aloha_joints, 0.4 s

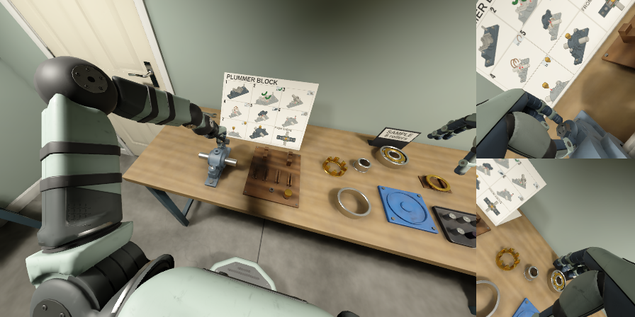R joints 169 58 47 103 80 -19 -52, 448 -356 344, 0 0 -100, 100 0 0, 81, tips 13 -10 103, 18 89 104, 3 90 105, -11 90 102. L joints 132 22 21 101 20 4 -22, 581 207 87, -1 -1 -100, -100 9 1, 13, tips 13 -21 104, 13 -57 105, 6 -36 62, -8 -34 55. Torso joints 721. Base. Head 14 52. Camera 127 18 598, 60 15 -79, 25 -97 0
[2.305, 0.392, 0.366, 1.765, 0.341, 0.069, -0.387, 0.16, 0.013, -0.021, 0.104, 0.013, -0.057, 0.105, 0.006, -0.036, 0.062, -0.008, -0.034, 0.055, 2.956, 1.014, 0.814, 1.792, 1.391, -0.333, -0.906, 1.00, 0.013, -0.010, 0.103, 0.018, 0.089, 0.104, 0.003, 0.090, 0.105, -0.011, 0.090, 0.102, 0.721, 0.000, 0.000, 0.000, 0.248, 0.902]

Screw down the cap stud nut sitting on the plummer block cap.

[2.205, 0.106, 0.508, 1.604, 0.925, -0.056, 0.511, 0.15, 0.013, -0.023, 0.104, 0.013, -0.056, 0.105, 0.006, -0.037, 0.061, -0.008, -0.034, 0.055, 2.956, 1.014, 0.814, 1.792, 1.392, -0.333, -0.905, 1.00, 0.013, -0.010, 0.103, 0.018, 0.089, 0.104, 0.003, 0.090, 0.105, -0.011, 0.090, 0.102, 0.721, 0.000, 0.000, 0.000, 0.248, 0.902]
